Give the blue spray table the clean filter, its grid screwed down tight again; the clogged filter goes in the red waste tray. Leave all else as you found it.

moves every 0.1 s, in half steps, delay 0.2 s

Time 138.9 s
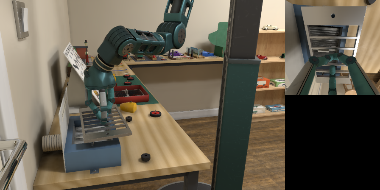C518 R464579431500600500596500473016t500496651i506503652m468519652e523520477

Rt500532474i461478458m541476474
Ri461477456m542476473
Rt500533473
hold
hold
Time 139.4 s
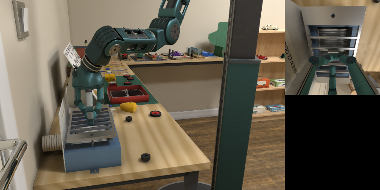C518 R460579430499600500595501469016t500496651i506503652m468519652e520518475

hold
R502504499499500498500
R502510499
R502512499
R500510500
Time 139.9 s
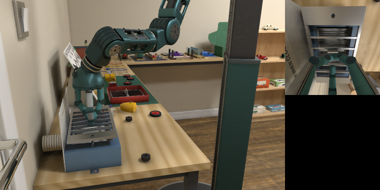C518 R460580430500600500595500469016t500496651i506503652m468519652e520518474

hold
R500500500
hold
hold
R500504500
R500512500
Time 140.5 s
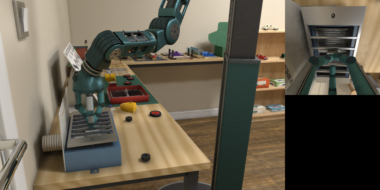C518 R460582430500600500595500469016t500496651i506503652m468519652e520517474

R500516500
R500514500
hold
hold
hold
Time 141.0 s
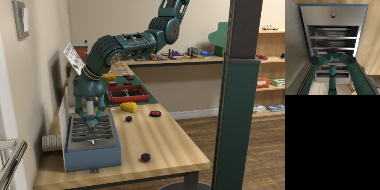C518 R460585430500600500595500469016t500496651i506503652m468519652e520517474

R500502500t500500497i490494491m504498498
Rt500488501i508505500m482510499
Rm481511500
Rt500492502m478513501
Rm494503500
Rm504498500
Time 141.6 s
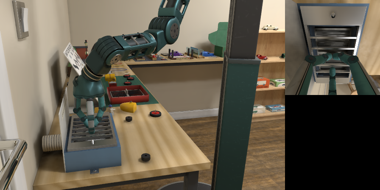C518 R460586430500600499595500469038t500485652i512507652m453527652e520517474

Rm509495500
R502500499502500499500m509495500
Rm503498500
Rm499501500
hold
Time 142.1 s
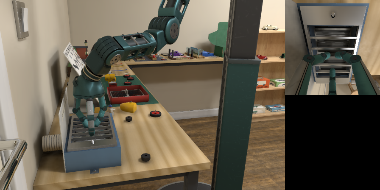C518 R460586430500600500595500469036t500484653i514508652m459524652e519517473

hold
R500490503t500488500i511506500m518490500
R502478503
R510464510
R522458524
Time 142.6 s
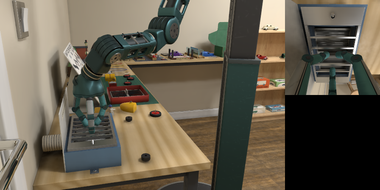C518 R460583430500600500595500469040t500475653i521512652m469518653e520517474

R546468551500498500500m502499500
R568482574500496500500
R577496590500492500500
R575508594500488500500
R564522597502476499500
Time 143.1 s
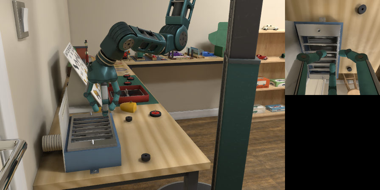C518 R473576445500600499596500472040t500472653i525514652m475514652e533527490

R553534598502462499500
R538548598502450499500
R524556596500442500500
R515552580500446500500
R509540557500458500500
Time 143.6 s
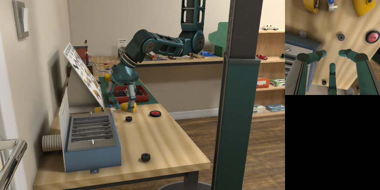C518 R486587471501600500600499510040t500472653i525514652m475514652e556530513

R502522530500476500500
hold
hold
hold
hold
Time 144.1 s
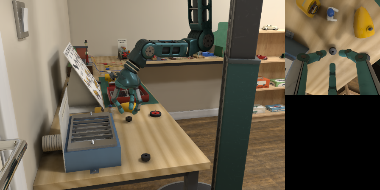C518 R487592479501600500596499529040t500472653i525514652m475514652e562529515

R500520500
R498540501
R498544501
R500534500
R501520502
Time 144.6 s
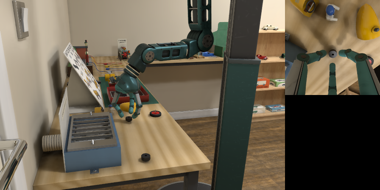C518 R487598479501600500596499529040t500472653i525514652m475514652e561529514

hold
hold
hold
Rt500506500i496498500m504498500
Rt500512500i491495500m509495500
Ri490494500m510494500
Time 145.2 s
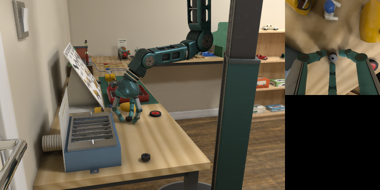C518 R487601479501600500596499529040t500472653i525514652m475514652e561529514

Rt500506500i496498500m504498500
Rt500501500i498499500m504497500
Rt500505497i494497497m506497497
Rt500510495i487493494m512493494
Rt500512494i485491492m514492492
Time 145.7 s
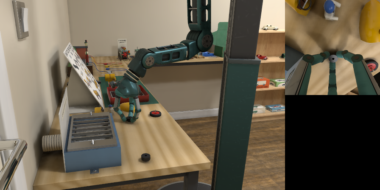C518 R487601479501600500596499529022t500482653i518510653m483510653e561529514

Rt500509496i488493493m510494494
Ri488493494
hold
hold
R495480496
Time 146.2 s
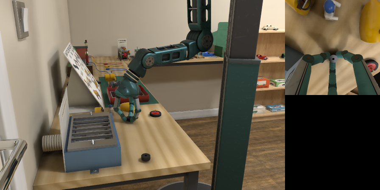C518 R487601479501600500596499529019t500484652i517510652m484509652e561529514

R487458489
R466442473
R447438460500502500500
R434436452
R428440448502502499500
